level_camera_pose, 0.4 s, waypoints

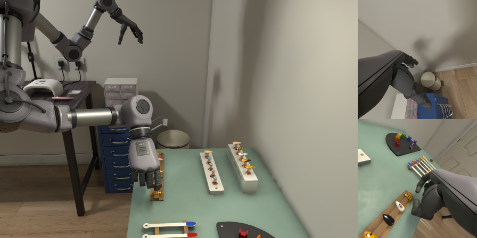R -68 490 601, 0 100 -2, 30 -2 -95, 8, tips 16 30 109, 22 62 110, 5 44 74, -11 40 66, -27 38 59. L -249 215 1418, 0 100 0, -87 0 -50, 96, tips 15 12 123, 26 -105 124, 5 -106 125, -16 -106 122, -40 -102 103. Base. Camera 1331, 1 42 91, 100 -2 0
R483623400500600498530498405008t500500500i500500500m500500500r500500500l500500500 L438554605500600500413500450096t500500500i500500500m500500500r500500500l500500500 B500500500

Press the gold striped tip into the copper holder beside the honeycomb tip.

R483624400500600498530498405007
